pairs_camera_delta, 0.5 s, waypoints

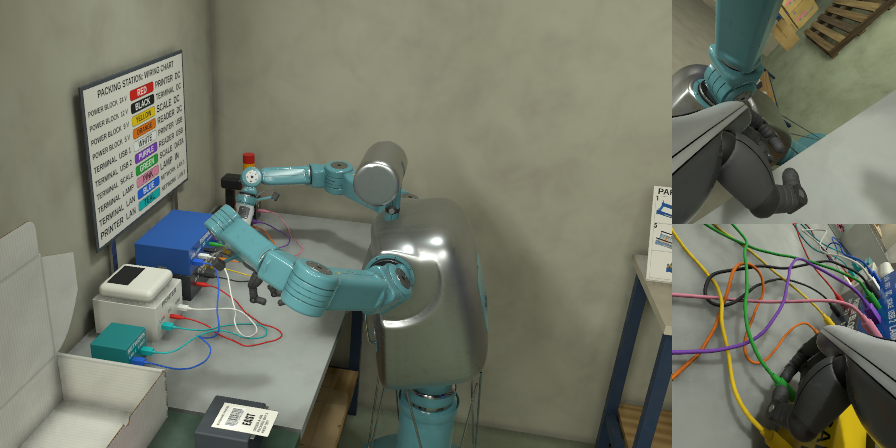R -299 71 2201, -12 82 55, -19 53 -83, 0, tips 18 35 106, 19 56 108, 6 44 63. L -146 187 1568, -4 89 45, -100 -5 1, 13, tips 18 -27 107, 18 -66 108, 6 -43 74. Base. Camera 974, 4 -92 -40

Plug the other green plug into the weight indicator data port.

R: position x=+0 y=+1 z=+1 rotation rx=+0.1 ry=-0.1 rz=+0.2 grip=-1 thumb thumb_x=+0 thumb_y=+6 thumb_z=-2 index index_x=+2 index_y=-7 index_z=-5 middle middle_x=+0 middle_y=+0 middle_z=+0 | L: position x=+0 y=+0 z=+0 grip=+1 thumb thumb_x=+0 thumb_y=+0 thumb_z=+0 index index_x=+0 index_y=+0 index_z=+0 middle middle_x=+0 middle_y=+0 middle_z=+0 | base forward=+0 left=+0 turn_left=+0.0
